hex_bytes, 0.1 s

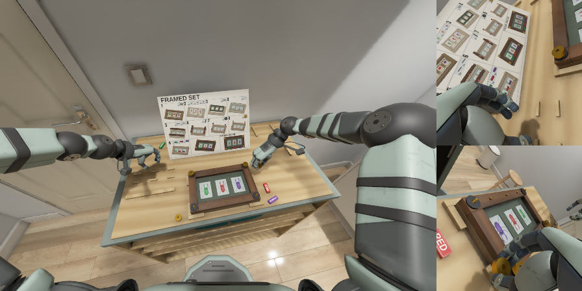R 177 516 361, 0 100 0, -93 0 -38, 16, tips 12 26 103, 20 55 105, 5 54 104, -8 35 48. L -266 478 343, 0 100 -1, -57 -1 -82, 33, tips 12 -16 104, 20 -62 105, 5 -62 105, -8 -34 55. Base. Head 0 47. Camera 1450, 0 73 68, 100 0 0

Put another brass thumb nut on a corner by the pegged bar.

8058A87E67F48076FAFB78007F280E8008008008008008007F380C7F57FA806802800800800951800800800800800800800800800800800800800800800800800
